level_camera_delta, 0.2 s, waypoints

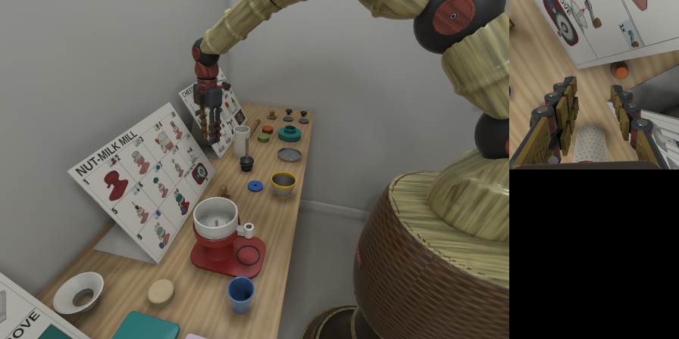R -150 427 818, -3 100 -1, -76 -2 65, 40. Base. Camera 574, 2 57 82, 100 -3 0

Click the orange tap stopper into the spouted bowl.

R480535532499487503500
